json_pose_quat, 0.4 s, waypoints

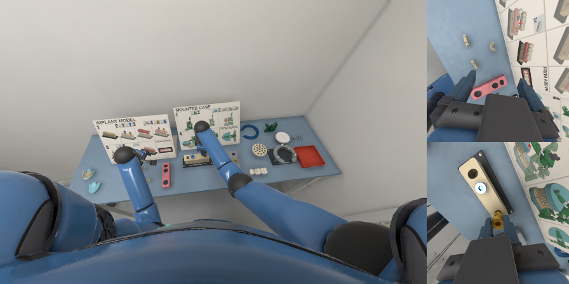R 535 88 965, 0 0 -100, 99 -14 0, 26. L 416 407 1011, 30 17 -94, 93 -29 24, 94. Base. Camera 101 5 1717, 56 4 -83, 6 -100 0
{"right": {"position": [0.535, 0.088, 0.965], "rotation": [0.000, 0.757, 0.654, -0.001], "gripper": 0.026}, "left": {"position": [0.416, 0.407, 1.011], "rotation": [0.024, 0.783, 0.597, 0.171], "gripper": 0.094}, "base": [0.000, 0.000, 0.000]}

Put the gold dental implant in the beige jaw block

{"right": {"position": [0.535, 0.089, 0.955], "gripper": 0.000}}
